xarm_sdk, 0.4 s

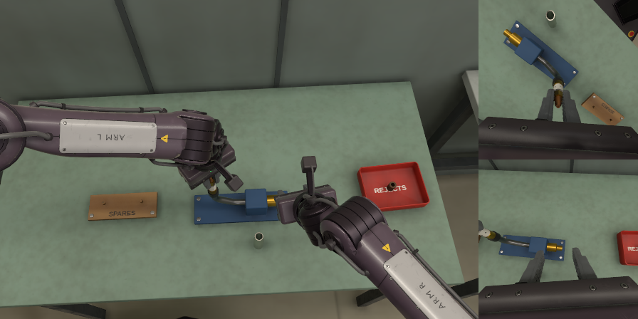R 502 -225 215, 52 22 -82, 40 -91 1, 46. L 502 -40 200, 0 0 -100, -74 67 0, 13. Base. Camera 172 -189 1052, 42 10 -90, 20 -98 -2
right.set_servo_cartesian([501.8, -224.7, 215.0, 179.6, -34.5, 24.0])
right.set_gripper_position(358)
left.set_servo_cartesian([501.8, -39.9, 199.5, -179.9, -0.1, -132.4])
left.set_gripper_position(100)
base.move(0.0, 0.0, 0.0)

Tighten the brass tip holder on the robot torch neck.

left.set_servo_cartesian([501.7, -39.5, 199.9, -180.0, -0.1, -134.6])
left.set_gripper_position(216)
base.move(0.1, 0.1, 0.0)
